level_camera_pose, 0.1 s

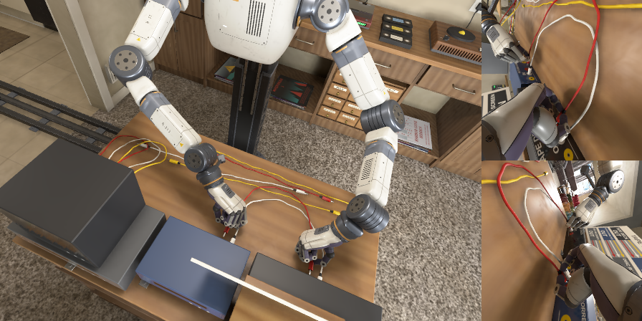R 43 741 321, -6 83 -55, 91 -18 -37, 2, tips 18 34 107, 19 57 108, 7 45 63, -10 43 56, -22 42 51. L 271 744 227, 0 82 -57, 89 -26 -37, 1, tips 19 -34 107, 19 -56 108, 6 -45 63, -10 -43 56, -22 -41 51. Camera 1572, 8 79 61, 99 -10 0
R511685330494583445591482463002t500500500i500500500m500500500r500500500l500500500 L568686307500582443589474463001t500500500i500500500m500500500r500500500l500500500

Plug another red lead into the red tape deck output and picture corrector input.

R511686330494583445591481463000t501510495i502491495m500499500l501499501 L568687306501582442589474463000t500492495i502507496m500500499l500499500
